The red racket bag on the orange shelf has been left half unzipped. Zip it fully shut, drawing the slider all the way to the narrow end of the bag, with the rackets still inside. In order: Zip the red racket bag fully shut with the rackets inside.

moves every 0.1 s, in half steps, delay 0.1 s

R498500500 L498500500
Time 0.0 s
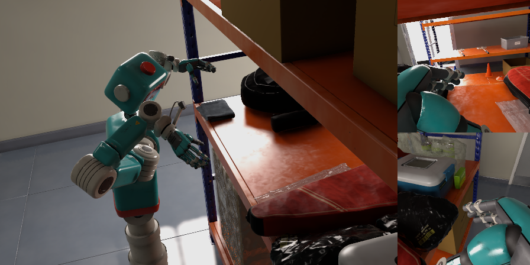C527 R485641494576563516515508401063t510492581i514569582m503570583r492570580l481569568e420639475 L489628590562558448423531444064t510508581i514431582m503430583r492430580l481431568e445642641

Rm500499500
Ri499500500m500487499r500493501l500499501
R496498501i497500500m500471490r500472496l501484505 L496498501
Ri496500500m501464475r501461481l504464497
Rm502474472r502467465l505460479
Rm501488480r501484468l503475470
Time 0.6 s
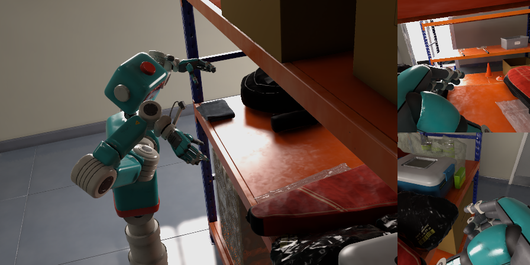C527 R485641494576563516515508401050t510492581i511569582m503535566r492535569l484541570e420639475 L489628590562559448423531444064t510508581i514431582m503430583r492430580l481431568e445642641

Rr501497482l501492476
Rm500499495l500500490
Rm500500496
Rl501500499
R503498497502496500500l500500498
R514498497506490501500l500500499
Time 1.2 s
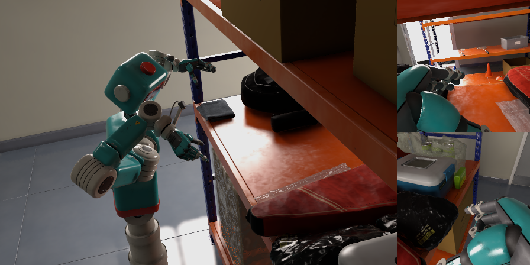C527 R485641494576563516515508401047t510492581i510569582m504529549r494527544l486525541e420639475 L489628590562559448423531444064t510508581i514431582m503430583r492430580l481431568e445642641

R523500494512484499500l500500499
R533502492514480499500
R545502491516474500500e545530475
R558506493516468500500e561538473
R571512496516464500500e568542476
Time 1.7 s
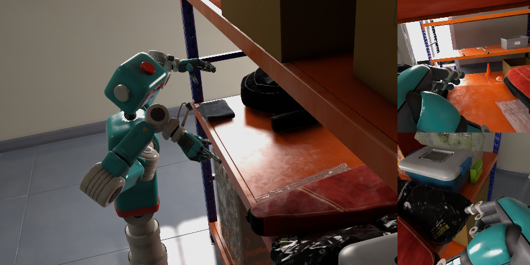C527 R493641493572560535530518406047t510492581i510569582m504529549r494527544l486525540e426644470 L489628590562559448423531444064t510508581i514431582m503430583r492430580l481431568e445642641

R582520501512460499500e576542482
R594528509508458498500e586542490
R604538523502458500500e599538501
R610548540494456499500
R613556560483454498500e607528528
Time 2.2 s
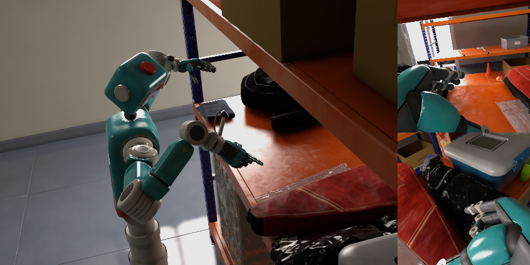C527 R516648495553556564561527426047t510492581i510569582m504529549r494527544l486525540e448655467 L489628589562559448423531444064t510508581i514431582m503430583r492430580l481431568e445642641

R609562577472452496500e606518541 Le500498500
R602566591460452495500e603506554 Le498500500
R592560602448452490500e598496567 Le498502500
R582556604439452486500e590488575
R570546598432452481500e577480584 Le506504499
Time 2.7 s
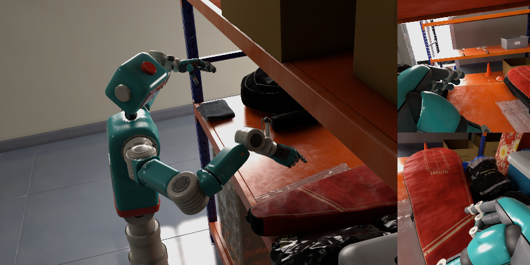C527 R545665516526574562589507455047t510492581i510569582m504529549r494527544l486525540e475658479 L489628590562559448423531444064t510508581i514431582m503430583r492430580l481431568e444642641

R558534591427454476500e564476588
R550518581422458473500e550468591
R543504568421462469500e537466588
R538488557422464467500e526470584
R532474548429468467500e518474578
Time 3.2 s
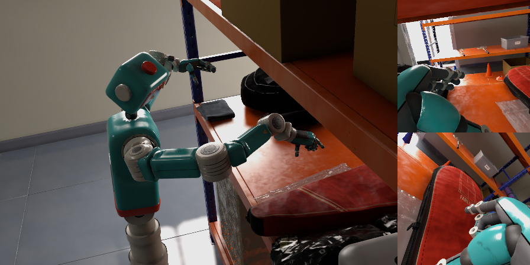C527 R561674538529595512596470503047t510492581i510569582m504529549r494527544l486525540e490651501 L489628590562559448423531444064t510508581i514431582m503430583r492430580l481431568e445642641

R524466540435474470500e512480569
R518462531442480473500e506482560
R512462526453484476500e502484551
R507468519465488482500e499488539
R503478512476492487500
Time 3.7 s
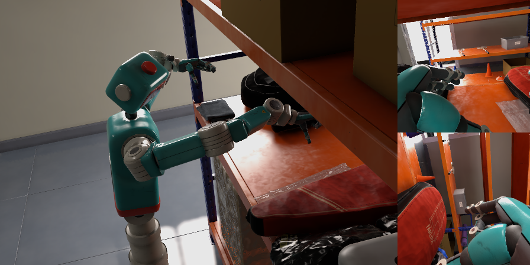C527 R569665548555578470580460545047t510492581i510569582m504529549r494527544l486525540e492644517 L489628590562559448423531444064t510508581i514431582m503430583r492430580l481431568e445642641

R499488502488498493500
R496496499
hold
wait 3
R493500497
R491500496
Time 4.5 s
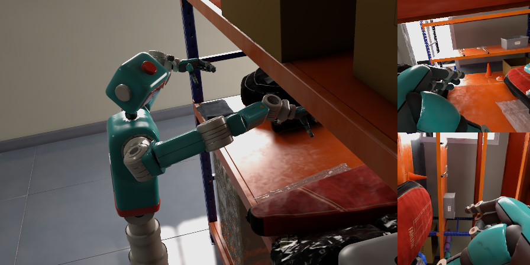C527 R570661549561570463576461551047t510492581i510569582m504529549r494527544l486525540e492643520 L489628590562559448423531444064t510508581i514431582m503430583r492430580l481431568e445642641

R491500496
hold
hold
hold
R495502497 L498502499
R495512497e506528499 L498512499e510518498
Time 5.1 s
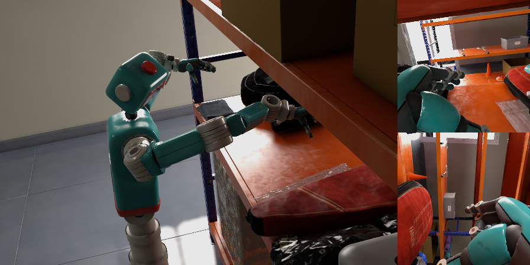C527 R569661549561570463576461551047t510492581i510569582m504529549r494527544l486525540e491643519 L489628590562559448423531444064t510508581i514431582m503430583r492430580l481431568e445642641

R496526499e511552495 L500524498e516534496
R498538499e511564495 L500536498e516544498
R497546497e511566495 L500546498e513548501
R495542497e508558498 L497542497e510544500
R496540499500498500500e508558500 L496538499e510544498
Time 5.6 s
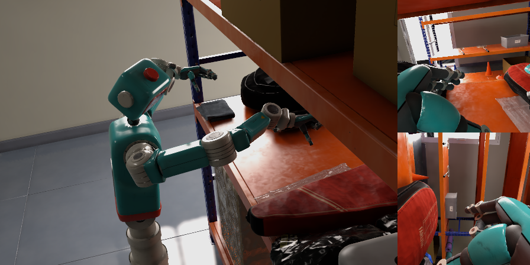C527 R570670549561570463576461551047t510492581i510569582m504529549r494527544l486525540e494655517 L489636590562559448423531444064t510508581i514431582m503430583r492430580l481431568e447650641

R496538499e509558502 L496538499e510546500
R496540499e507556503 L498540499e510546500
R495540497e507556503 L498540499e510546500
R495542497e507558503 L498542499e510546500
R496542499e507558504 L498542499e510546500
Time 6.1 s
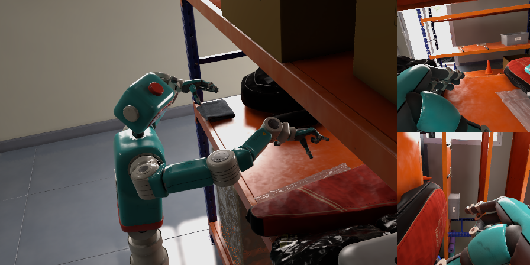C527 R570681549561571464576461552047t510492581i510569582m504529549r494527544l486525540e495670515 L489647590562558448423531444064t510508581i514431582m503430583r492430580l481431568e449662641

R496538499e507554504 L498538499e512544497
R496540499e507556504 L498540499e510544500
R496536499e507550504 L498536499e508540500
R496534499e507548504 L496534499e508538500
R497530497e506546507 L495532497e508536498
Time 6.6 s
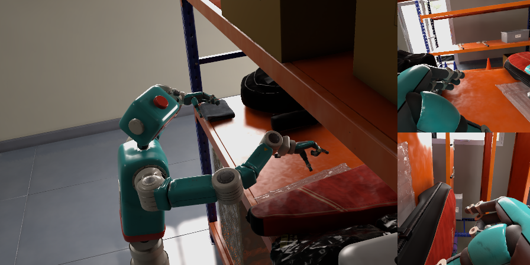C527 R569692549561571464576461552047t510492581i510569582m504529549r494527544l486525540e497684515 L490658590562559448423531444064t510508581i514431582m503430583r492430580l481431568e451673641

R497534497e508550506 L497534497e510538498
R496534499e508556506 L498534499e510542498
R496528499e509556510 L496530499e512540497
R496518499e507546511 L496518499e511530495
R494506499e505524511 L496506499
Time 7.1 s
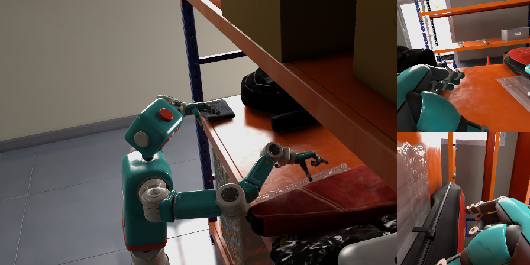C527 R570701549561571464576461552047t510492581i510569582m504529549r494527544l486525540e499698515 L489667590562559448423531444064t510508581i514431582m503430583r492430580l481431568e454682641

Re499510506
hold
R498502499
L498500499
hold
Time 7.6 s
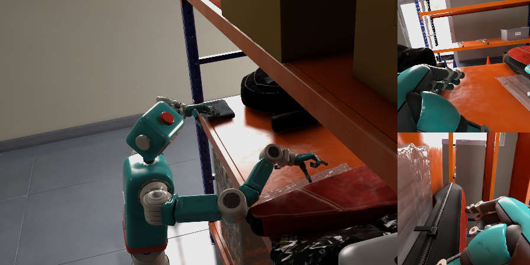C527 R569701549561571464576461552047t510492581i510569582m504529549r494527544l486525540e499701515 L489668590562558448423531444064t510508581i514431582m503430583r492430580l481431568e454683640

Re500488500
Re499472494
Re499462494
Re497462495
Re494462499 Le500504502
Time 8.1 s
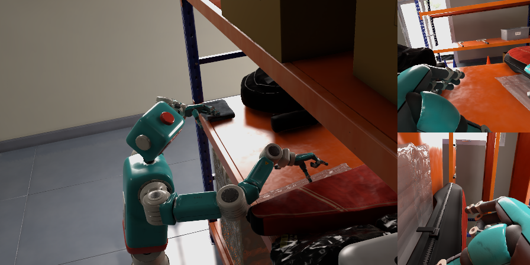C527 R569702549561570464576461552047t510492581i510569582m504529549r494527544l486525540e498696514 L489668590562559448423531444064t510508581i514431582m503430583r492430580l481431568e454683640

Re495464503
Re493466506
Re492464510
Re493466514
Re492468516
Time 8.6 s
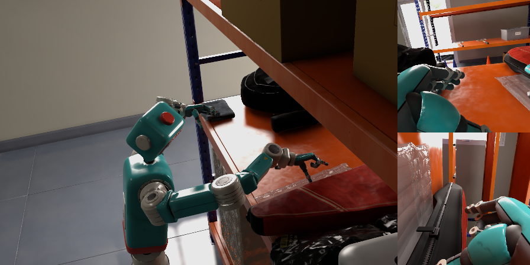C527 R569701549561570464576461552047t510492581i510569582m504529549r494527544l486525540e496686513 L489668590562559448423531444064t510508581i514431582m503430583r492430580l481431568e454683640

hold
hold
hold
Rt500501500i500499500 L502506491499504502500
Rt500503501 L508516484497510507500
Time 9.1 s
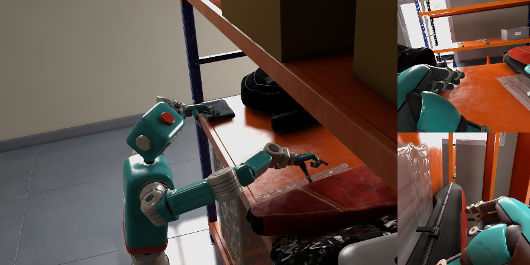C527 R569701549561570464576461552047t510492581i510569582m504529549r494527544l486525540e495681514 L489668590562559448423531444064t510508581i514431582m503430583r492430580l481431568e454683640

Rt500502501i500498501 L514528472495518514500
Rt500503501 L518536463492524518500
Rt500513502i500490502m500500499r500500499l500501499 L519540459489528521500
Rt500503500i500498500m500499500r500499500 L515542458487528522500r500501500
Rt500514501i500486501m500500499r500500499 L510542456486528520500
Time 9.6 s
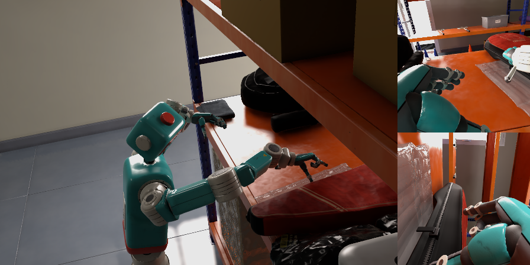C527 R569701549561570464576461552039t510498583i510564583m504529549r494527544l486525540e495681514 L493676582544562435412517457064t510508581i514431582m503430583r492430580l481431568e459688639

Rt500497499i500503499m500500501r500500501 L508538457484526518500t500498500i500501500
Rt500508500i500494501m500501500r499500500 L507536459482524519500t500499500m500501500
Rt501520497i502481498m500500498r500500498l500500499 L505534460482524521500l500501500
Rt500504500i500496500m501500500r500500499l500499500 L501532459480524519500t500501500
Rt501517496i501483495m500500499r500500499l500500499 L499532459480524519500
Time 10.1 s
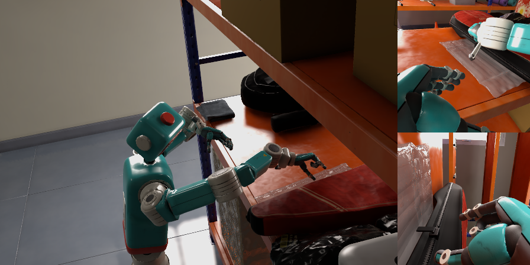C527 R569701549561570464576461552020t510511583i510552585m504529548r493526543l486526539e495681514 L495686571515556418403495478064t510506581i514432582m503431583r492431580l481432568e464698636

Rt500492500i499508499m500500502r500500501l500500501 L497530462480522519500l500501501
Rt500496499i500503499 L497526462478520520500t500499500
Rt499483500i499516500m500500501r500500501 L497524462475520518500
Rt500495500i500504500 L496522464474518519500l500499500
Rt500493500i500506500 L496520464474518519500
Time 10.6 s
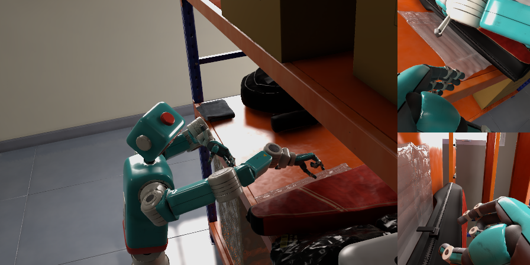C527 R569701549561570464576461552019t510511582i510551583m504529549r493526543l486526539e495681514 L495693560489538408403475502064t510506582i514432582m503431583r492431580l481433569e468708632

Rt500499500i500501500 L494518465474516519500m500501500r500501500
L494518465474514519500
Rt500501500i500499500 L494516466474514519500
L497514468472512519500
Rt500502500i500499500 L497512468470510519500i500501500
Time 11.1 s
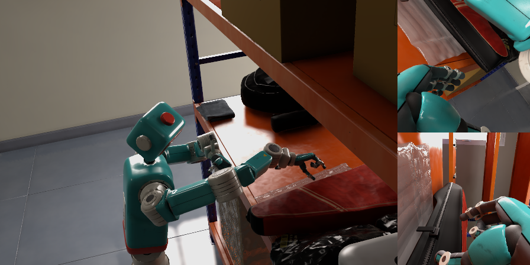C527 R569701549561570464576461552026t510506582i510556583m504529549r493526543l486526539e495681514 L493698550471511405410462523064t510506581i514432582m503432583r492432580l482433568e470720626

Rt501514498i501487498m500500499l501500499 L497512468469508518500
Rt500503500i500497500m500499500l501500500 L497512470471508517500
Rt501516497i502484497m500500499r500500499 L499512469470506519500
Rt499495501i499504501m500500501r500500501 L499510469470504519500t500499501i500500501l501500500
L499510469470502519500l501500500
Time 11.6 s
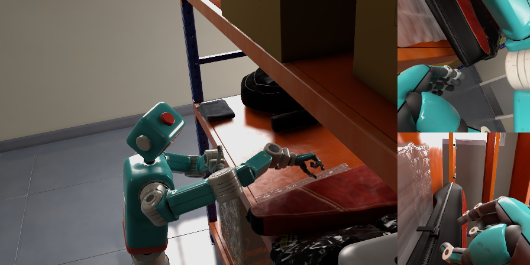C527 R569701549561571464576461552013t510515581i511547582m504528549r493526543l486526539e495681514 L494701542464478409420457542064t510506581i514433582m503432583r492432580l482433568e468731619

Ri499509501 L501510469470502519500m500501500r500501500l499500500
L503512469470500519500l499500500
L503512469470498519500e486524468
R498500500500502500500r500500499 L503512469470496519500e486520468
R500500502 L502514467472494519500t500498500
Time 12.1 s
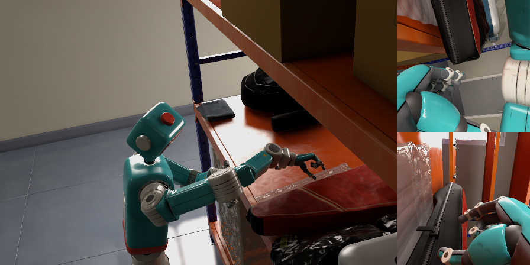C527 R569701549561571464576461552021t509509582i510552583m504529549r493526544l486526539e495681514 L495703534470447420428457555063t510505582i514433583m503433583r492433580l482434569e464740609

R503502503498502500500 L501514463472492521500t500499500
R505504505498502500500 L499516459472492521500i500501500
R508504506498504500500 L498516455472490521500t500501500e479518447
R508504506498504500500 L497516451474488522500e486510448
R506504507498504500500 L494514448478486522500e487506445
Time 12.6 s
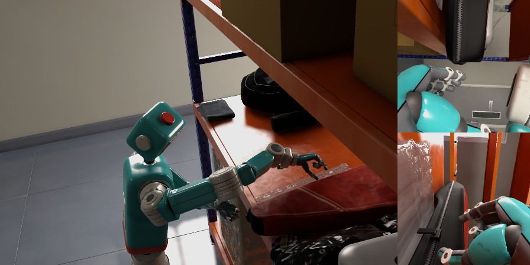C527 R571702549560571461578462550021t509509582i510552583m504529549r494526543l486526539e496682518 L497707524488424436432460561061t510504582i514434583m503433583r492433580l482434569e459747596

R505504505498502500500 L490510447481486517500m500501500e500496455
R503502503498502500500 L486504458486488511500e507490468
L490502474492492508500
R497500503 L493498489
hold
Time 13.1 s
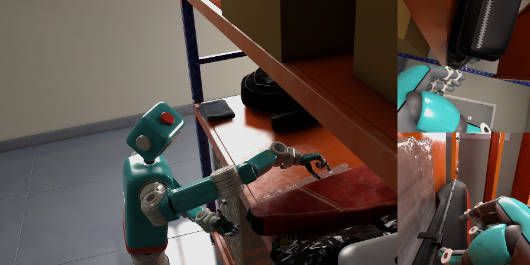C527 R574703550558570459579463549021t509509582i510552583m504529549r494526543l486526539e496684522 L496710512505414449431460560061t510505582i514434583m503434583r492433580l481434569e457747585

L497498503500498500500
hold
L496496501500500500500
hold
hold
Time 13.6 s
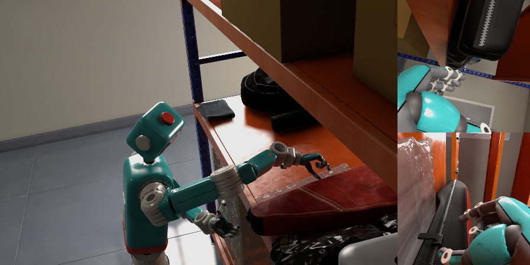C527 R574704550558570459579463549021t509509582i510552583m504529549r494526543l486526539e497684522 L496710511506414449431460560061t510505582i514434583m503434583r492433580l481434569e457747584

R494498501 L495496503
R495498503 L493494504
L495494503
hold
hold
R499504496t501501500i500499500 L501494498
